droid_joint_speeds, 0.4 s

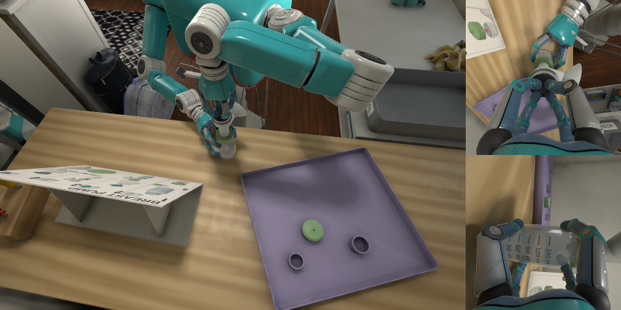R joints 51 -2 -64 86 29 -21 58, 359 280 53, 19 97 -15, 73 -3 69, 76, tips 0 -48 123, 43 0 123, 0 41 122, -46 0 122. L joints 91 79 -55 123 -66 103 -46, 360 279 215, -1 3 -100, -42 -91 -2, 11, tips 0 12 123, 13 0 122, 0 -13 123, -12 0 122. Torso joints 325. Base. Camera 629 558 663, -36 -33 -87, -63 77 -3

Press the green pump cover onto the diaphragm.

[0.00, 0.00, 0.00, 0.00, 0.00, -0.01, 0.00, 0.52, 0.000, 0.000, 0.000, 0.000, 0.000, 0.000, 0.000, 0.000, 0.000, 0.000, 0.000, 0.002, 0.06, 0.19, 0.08, -0.20, 0.11, 0.19, -0.28, 0.58, 0.000, 0.060, 0.002, 0.059, 0.000, 0.003, 0.000, -0.058, 0.003, -0.060, 0.000, 0.003, -0.001, 0.000, 0.000, 0.000]
